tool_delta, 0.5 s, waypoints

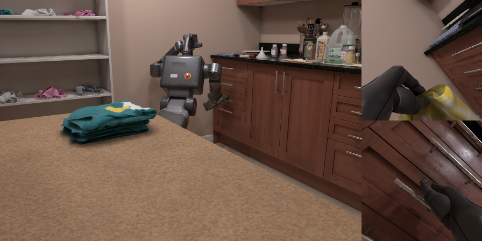R 419 637 2983, 78 45 43, 37 -89 26, 0, tips 55 100 78, 23 78 100, 4 73 105, -13 75 101, -32 66 82. L 88 224 2832, 22 87 45, -38 50 -78, 0, tips 16 -38 125, 19 -53 126, 4 -53 125, -12 -46 121, -28 -49 109. Base. Camera 1122, 0 26 97, 100 1 0

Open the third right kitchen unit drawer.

R500494501500502500500t500500500i500498500m500499499r500499500l500498501 L500500501500500499499t502474489i500515494m501506497r501501500 B500500500
